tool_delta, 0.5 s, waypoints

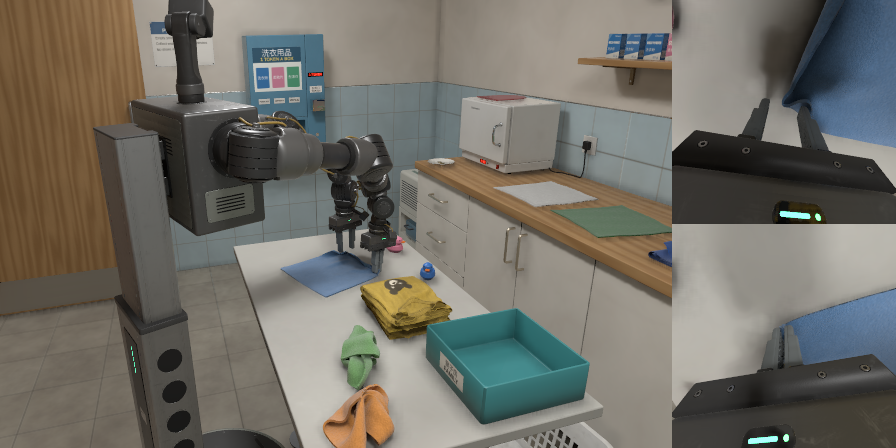R 117 706 1538, -5 100 -5, -80 -7 -60, 4. L 22 701 1714, 2 100 1, -80 2 -60, 40. Base. Camera 1533, -1 34 94, 100 2 0

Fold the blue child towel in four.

R500500500500500500496 L481492472504500500500 B500500500
